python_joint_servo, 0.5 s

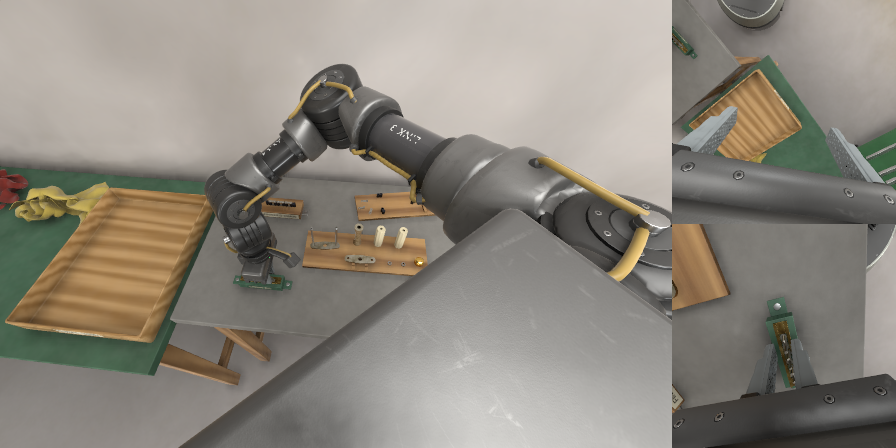R joints 83 7 -115 98 -65 -10 130, 448 -67 56, 0 1 -100, -76 65 0, 19. L joints 143 38 -136 97 -78 38 137, 506 381 444, 0 0 -100, 0 100 0, 110. Torso joints 874. Head -35 55. Camera 110 -41 699, 47 -33 -82, -57 -82 0
right.servo_j([1.452, 0.129, -2.002, 1.704, -1.133, -0.179, 2.275])
right.gripper.move(0.019)
left.servo_j([2.492, 0.665, -2.368, 1.697, -1.358, 0.657, 2.387])
left.gripper.move(0.110)
torso.move(0.874)
head.move(-0.609, 0.959)

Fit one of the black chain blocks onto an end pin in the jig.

right.servo_j([1.584, 0.303, -1.960, 1.926, -1.201, -0.120, 2.214])
left.servo_j([2.493, 0.664, -2.367, 1.698, -1.358, 0.657, 2.388])
